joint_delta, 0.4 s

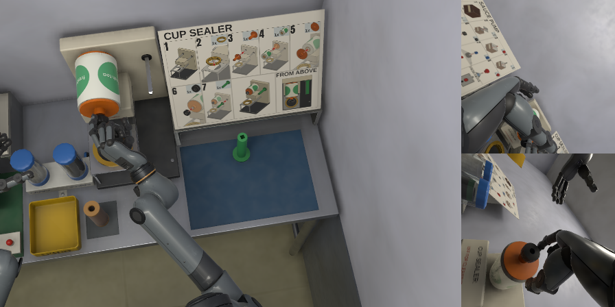R joints -6 16 -14 117 52 8 -96, 622 -207 1064, 96 -29 1, 22 75 63, 37, tips 17 12 124, 27 88 125, 6 44 75, -13 40 66. L joints 12 29 -31 126 2 -24 129, 562 9 1204, 28 -95 16, -96 -27 9, 96, tips 17 13 122, 29 -106 123, 6 -107 125, -18 -107 121. Torso joints 718. Base. Camera 14 -227 2228, 32 -16 -93, -44 -90 1

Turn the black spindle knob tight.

R535424463442467510461496t500500500i499493500m500500499r500500500 L500500500500500500500500 B500500498
